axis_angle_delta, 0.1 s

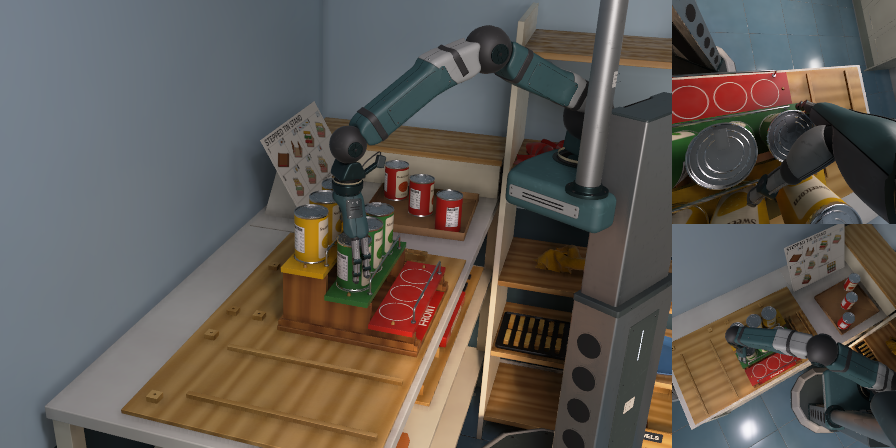R 274 550 211, 55 -24 -80, -73 32 -60, 96, tips 20 -13 123, 27 141 99, 4 145 109. Base. Camera -896 1641 969, 68 -61 -41, -67 -75 1

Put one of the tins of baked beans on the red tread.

position: -0.1 0.1 4.2; rotation: 0.93 -0.37 -0.01 0.1; index: 0.0 0.0 0.0; middle: 0.0 0.0 0.0
base: 0.0 0.0 0.0
